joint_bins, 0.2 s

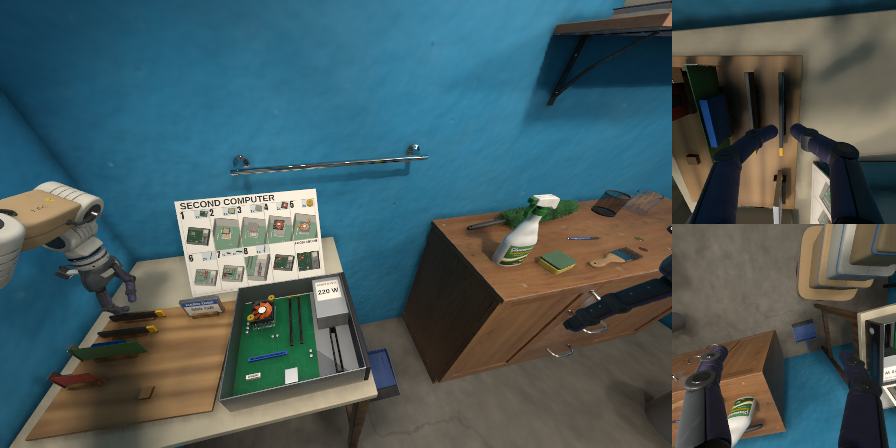R joints 158 49 -133 122 -82 39 59, 300 -363 1109, 0 0 -100, 0 100 0, 126, tips 0 -74 146, 0 74 147. L joints 92 47 -129 32 -72 33 -84, 390 602 864, -6 -2 -100, 96 29 -6, 13, tips 0 15 146, 0 -15 146. Torso joints 511. Base. Camera 107 11 1394, 79 9 -61, 11 -99 0

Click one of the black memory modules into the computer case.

128 128 128 128 128 128 128 255 128 128 128 128 128 128 124 134 138 140 132 116 128 27 128 128 128 128 128 128 128 128 128 128
